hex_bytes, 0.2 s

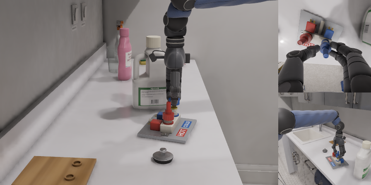R 120 363 1124, 1 100 0, 6 0 100, 27, tips 0 -25 176, 15 25 178, -15 25 178. Base. Camera 469, 0 29 96, 100 0 0

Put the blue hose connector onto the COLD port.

7F9801873800800800EB1800800800800800800800800800800800800
